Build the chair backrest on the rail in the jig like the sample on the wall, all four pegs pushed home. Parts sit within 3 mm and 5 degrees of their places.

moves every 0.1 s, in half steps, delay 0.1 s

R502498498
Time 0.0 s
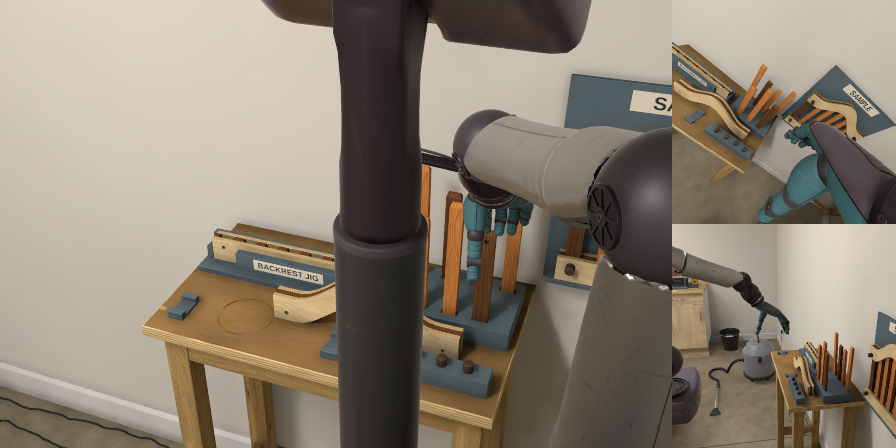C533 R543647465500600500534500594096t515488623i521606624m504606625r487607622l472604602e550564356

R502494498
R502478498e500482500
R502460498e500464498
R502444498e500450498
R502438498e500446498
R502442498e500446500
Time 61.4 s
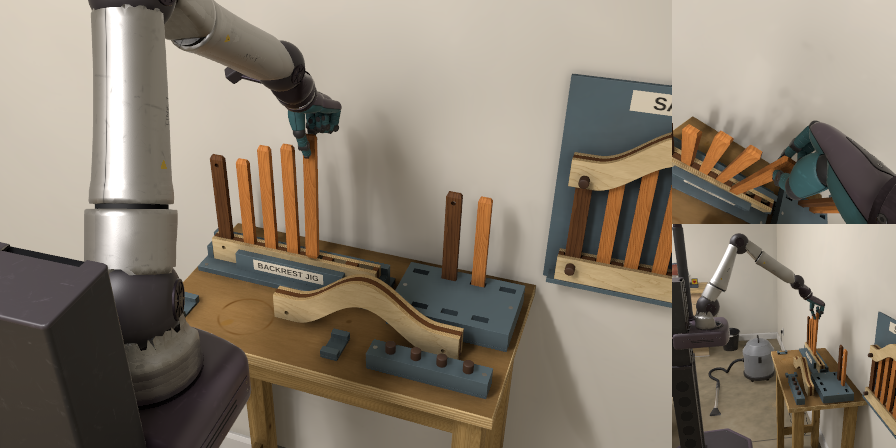C533 R483663572502600504539495592001t515534624i516555626m506545563r490543556l478541551e440564477

hold
hold
R502500498502500500500
R502500498504500499500
R502500500
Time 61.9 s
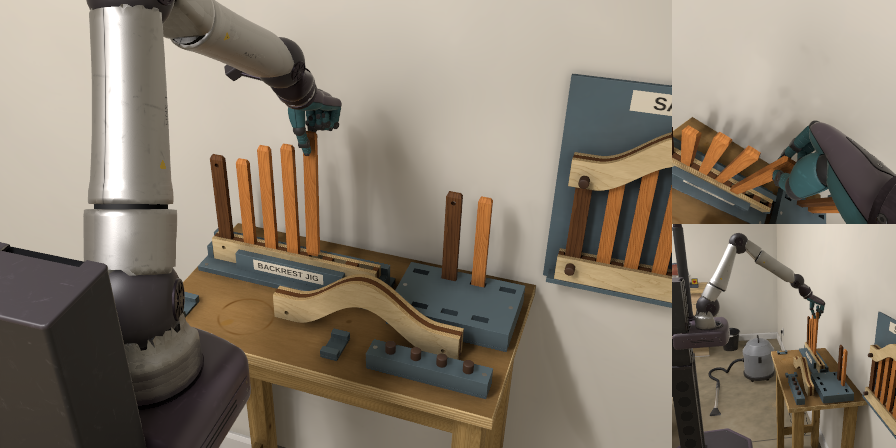C533 R483662572502600505539495592001t515534624i516555626m506545563r490543556l478541551e440564477

R502500500506500497500
hold
R500500498
hold
hold
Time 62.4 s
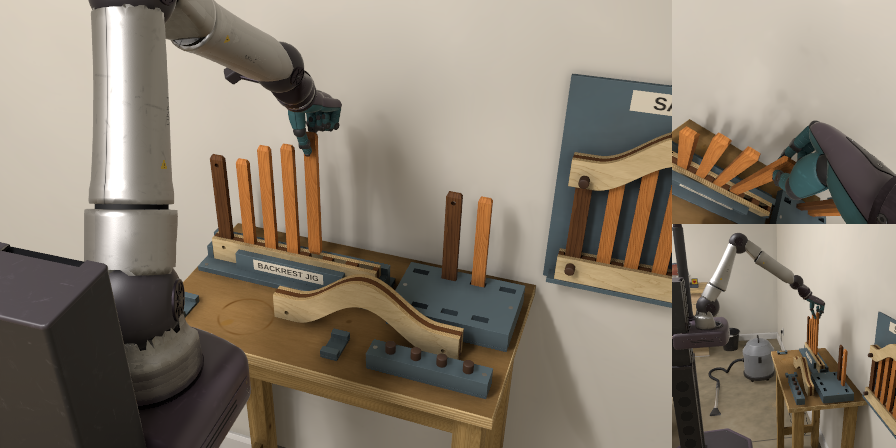C533 R484663572503600507539492592001t515534624i516555626m506545563r490543556l478541551e440564477

R502500498
R504502499
R504506499
R504512497
R502516498
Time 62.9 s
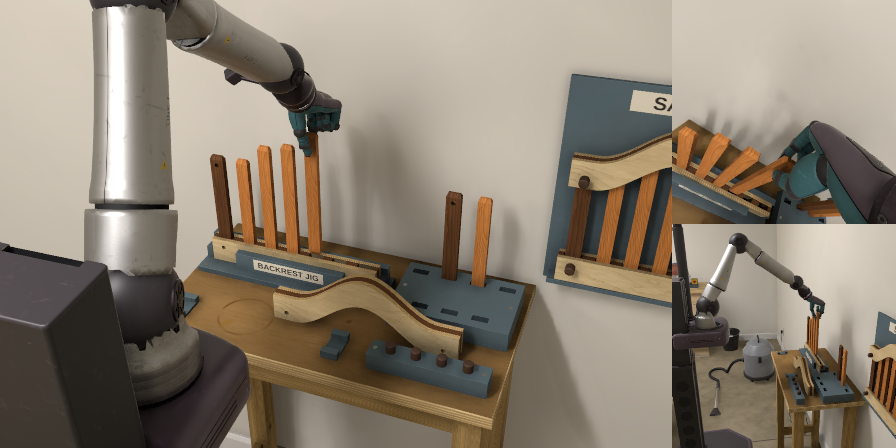C533 R484664573503600507539492592001t515534624i516555626m506545563r490543556l478541551e441564477

R501520496
R502516498
Ri503484494
hold
hold
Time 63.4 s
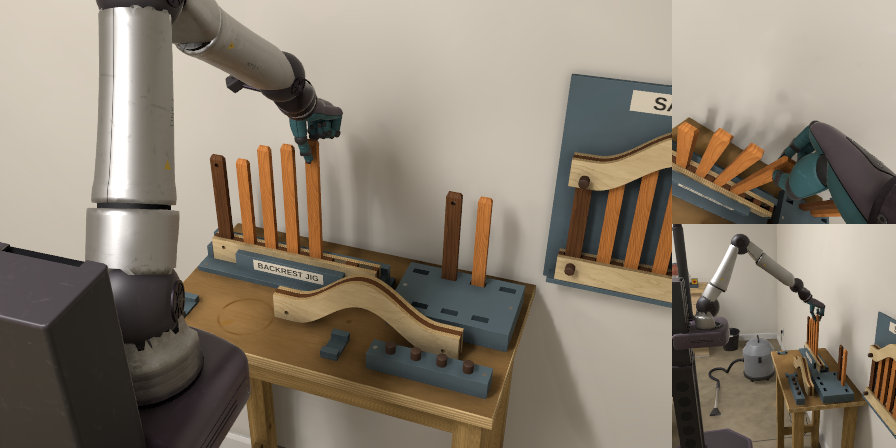C533 R484667573503600507539492592001t515534624i517555626m506545563r490543556l478541551e442565479

hold
R500512498
R500526500498500500500
R500538498
R500542500
R500530498
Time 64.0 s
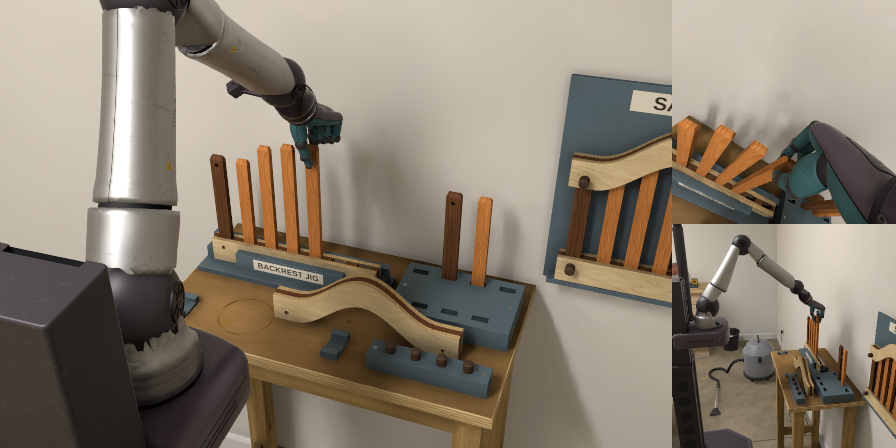C533 R484672573503600506539493592001t515534624i517555626m506545563r490543556l478541551e443567481

hold
hold
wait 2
Rt501510497i501488496
R502496498t500503499i500496499
R502484498t500499500i500501500
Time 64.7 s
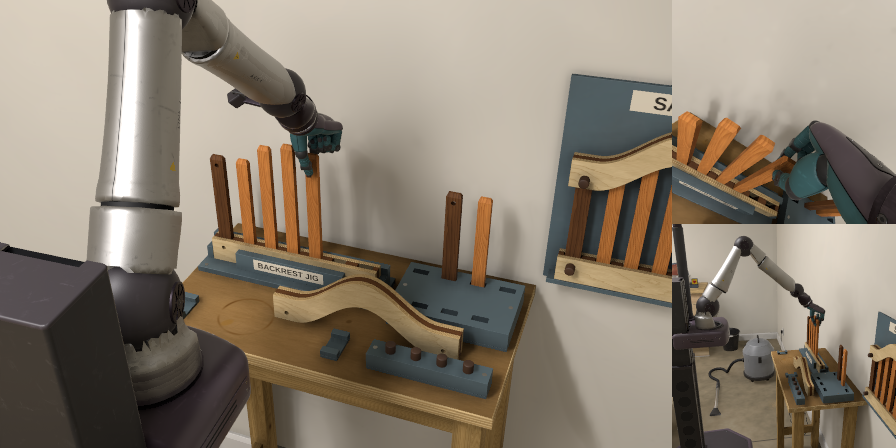C533 R484674573503600506539493592002t515534624i516555626m506545563r490543556l478541551e444568482

R504466497t500497500i500503500
R514436496t500495500i500505500
R529418492498500500500t500490500i499514499m500499505r500499502l500500503
R569424487496500503500t500493500i499511499m500499504r500498506l500499503
R605446482492498503500t500498500i499507499m500499507r500499504l501498506
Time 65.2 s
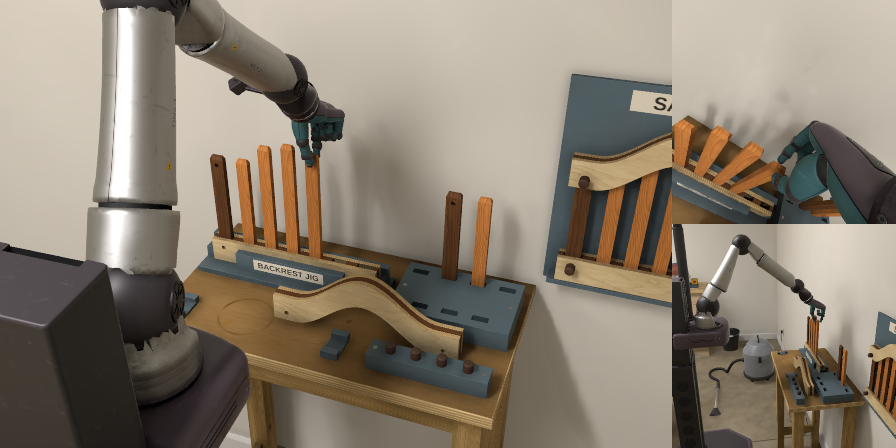C533 R486664572503600506539493592014t515525624i516565626m506544565r490542557l478541552e443565478

R634468476493496505500r500499503l500499503e573510500
R646480472493496505500i500499500m500501504r500500502l500500502e580518507
R645486468m500501503l500500502e581522505
R645488465496498503500m500500502r500500502e583524503
R644490461m500500502r500500502
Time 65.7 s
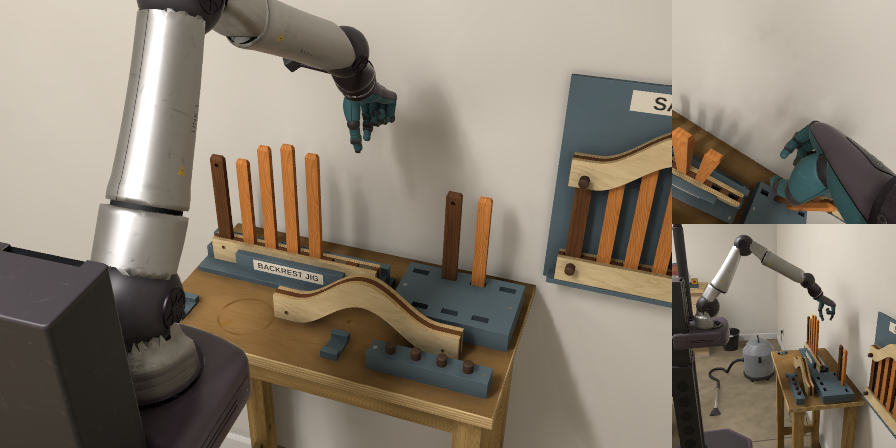C533 R513658568500600501538499593016t515525624i515568625m506544572r490541562l478540557e458568478

R644492459m500500502r500500502l501500502
R644494459m500500502r500500502
R644496459
R642498459r500499501
R638504459
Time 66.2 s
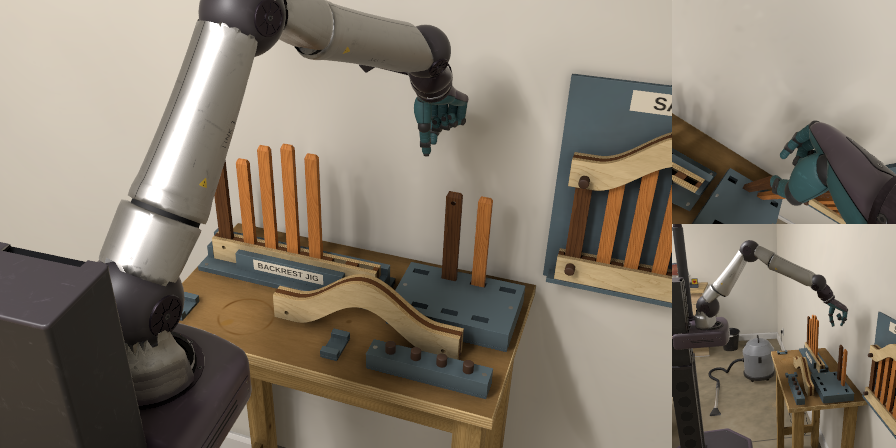C533 R545657559499600500537500593016t515525624i515568625m506544574r490541565l479539559e475575478

R610528465
R579556475
R542580484
R519592493
R505598495
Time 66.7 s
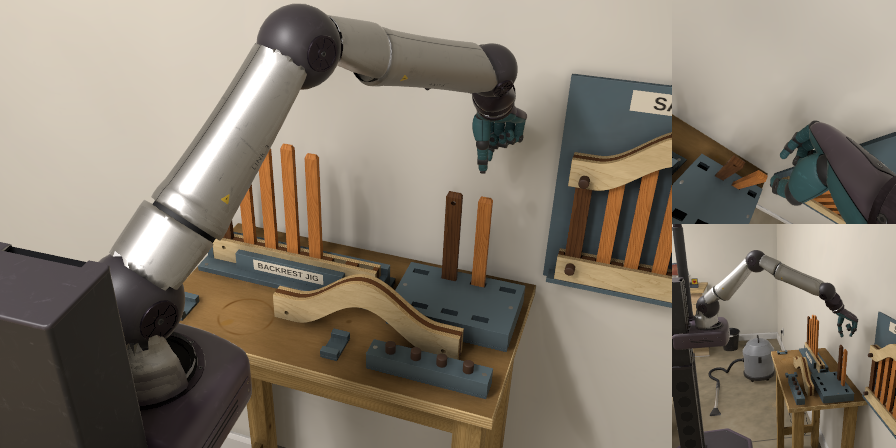C533 R561668555499600500537500593016t515525624i515568625m506544574r490540566l479540559e488584478

R500596498
R498586498
R498570498
R496546499
hold
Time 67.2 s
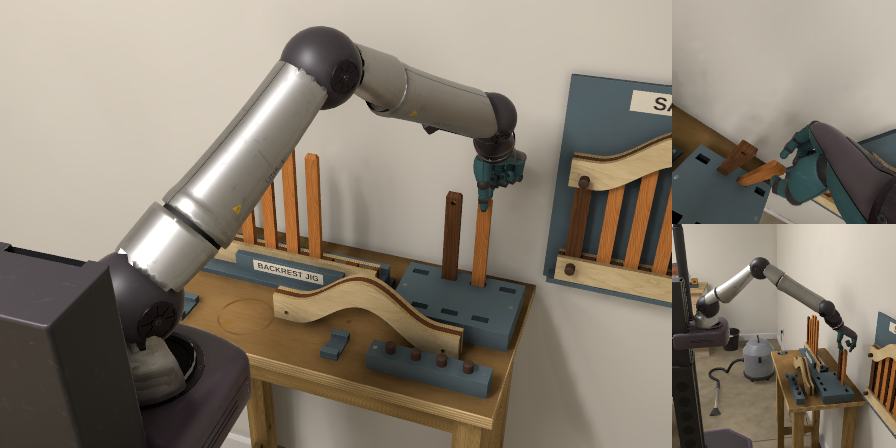C533 R561685555499600500537500593016t515525624i515568625m506544574r490540566l479540559e493591480

hold
hold
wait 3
R496498499
hold
hold
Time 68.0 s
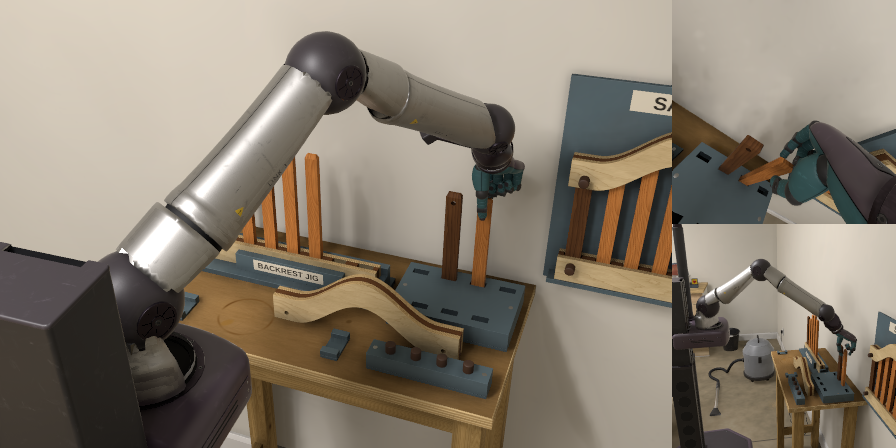C533 R560686555500600500537500593016t515525624i515568625m506544574r490540566l479540559e493591480

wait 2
Rt500504500i500496500
hold
R498500498i500495500
R498502498t500503500i500495500
Rt500503500i500495500
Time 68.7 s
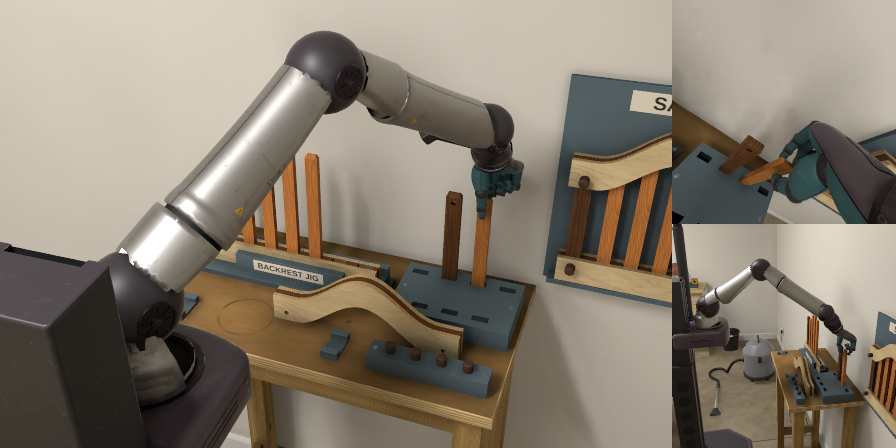C533 R560686555500600500537500593010t515529624i516563625m506544574r490540566l479540559e493591480

R500502498t500503500i500495500
Rt500503500i501495500
R500498498t500503500i501495500
R498496498t500504500i501495500
R498492498t500502500i500497499
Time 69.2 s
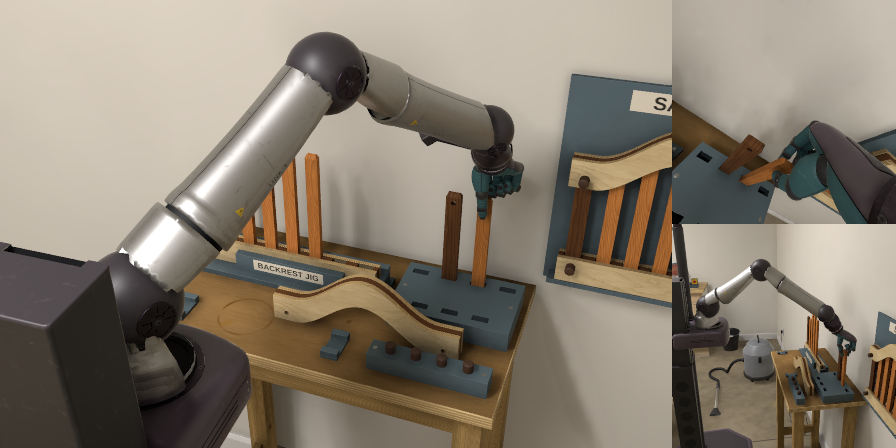C533 R561686555500600500537500593003t515532624i516557626m506544574r490540566l479540559e493591480

R498480498t500508498i501492497m500500498r500501498l500500498e487494508
R498462500t501513495i502487494m500500497r500500497e483488506
R498436500t501514495m500500497r500500497l501500497
R497416494t502515495i503486495m500500497r500500497
R488410473m500500497r500500497l501501498
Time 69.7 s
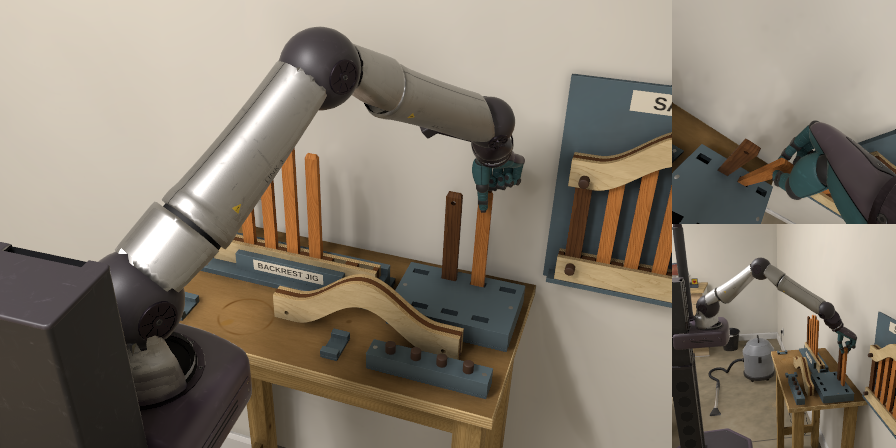C533 R560680555499600500537500593001t515534624i516555625m506544571r490540563l479540557e490588480

R477418451i502486495m500500497r500500497l500500498
R466440442t502514496i501485494m500500497r500500497l500500498
R458460445
R449480468m500500497r500501497l500501498
R441490494
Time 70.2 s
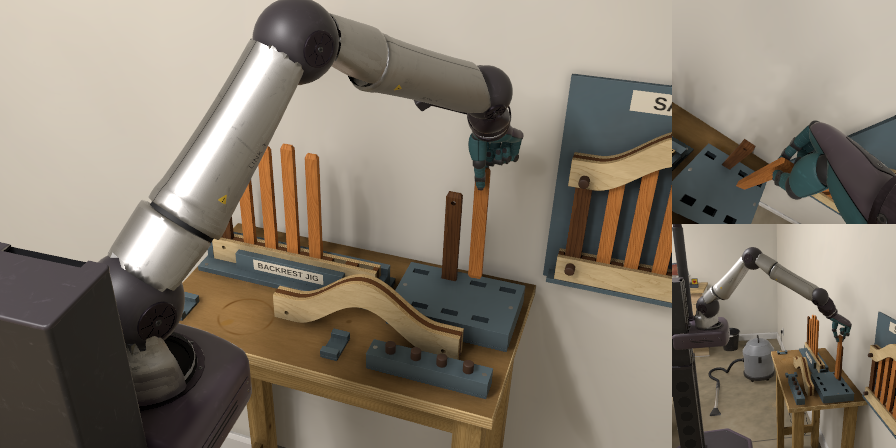C533 R554666546500600501538500593001t515534624i516556625m506544567r490540559l479540554e483576472

R423496516
R409498528m500500497r500501499l500501498
R392498535
R380496540500502500500
R373496543m500501499r499501499
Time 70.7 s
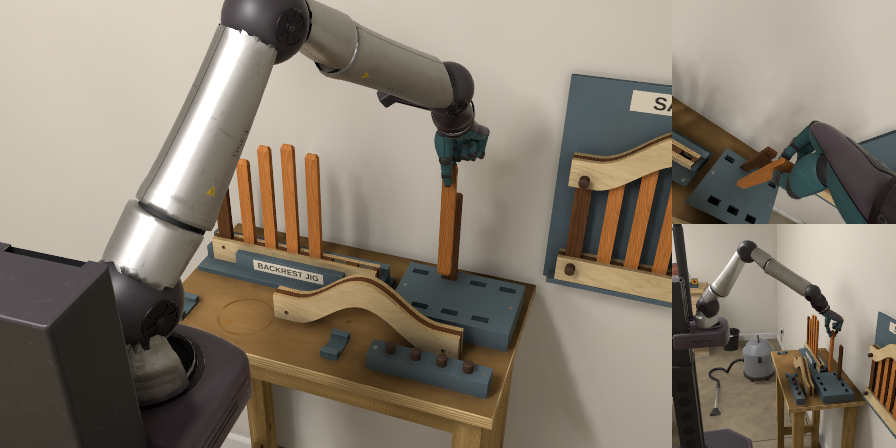C533 R539666551500600500537500593001t515534624i516556625m507544563r490541557l478542551e473570472

R369496546500504498500
R369496548
R371498548502502500500
R379504544
R390510539
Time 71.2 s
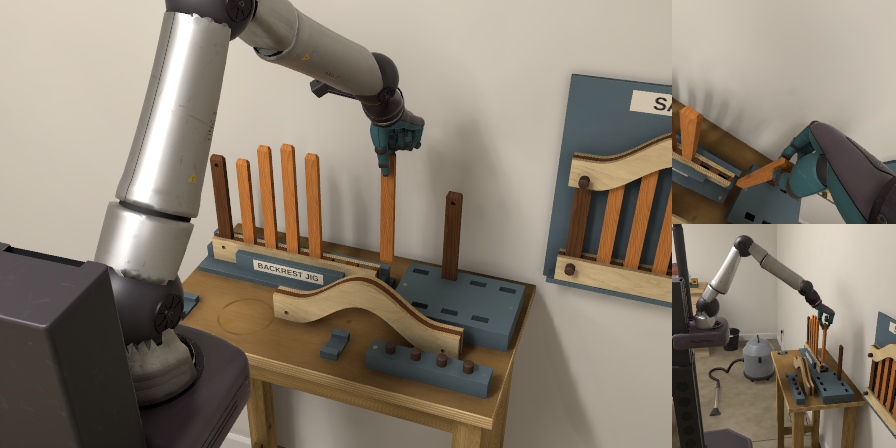C533 R513666560500600501539499592001t515534624i516556625m507545563r490542556l478542551e458566475

R408516533500500500500e441502526
R427520526
R448518519
R467514512
hold
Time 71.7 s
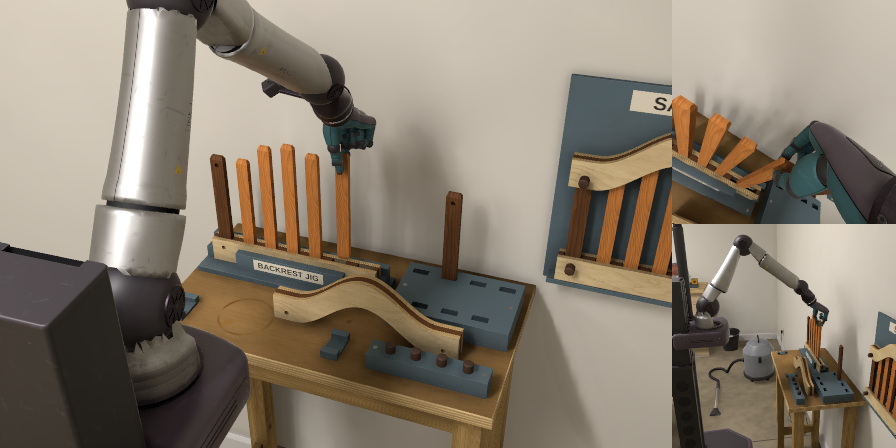C533 R496670567500600501539499592001t515534624i516556625m507545563r490542556l478542551e449566479

hold
R498500498
hold
hold
hold
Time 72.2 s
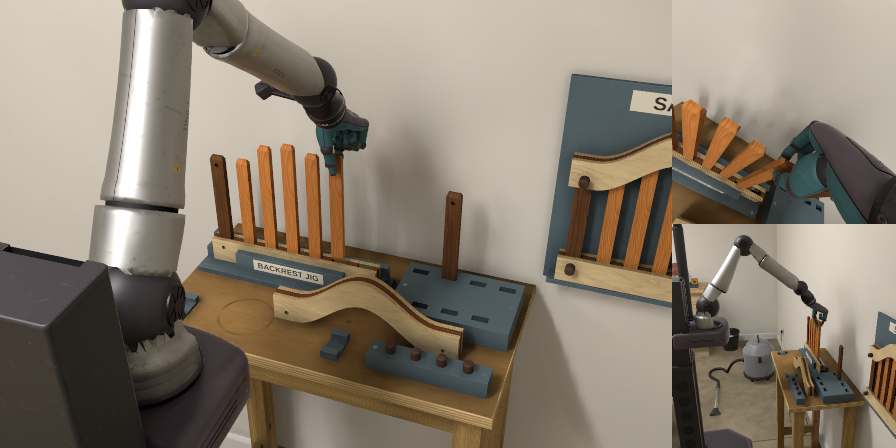C533 R495670567500600501539499592001t515534624i516556625m507545563r490542556l478542551e449567480

hold
R501498496
R503498496
hold
hold
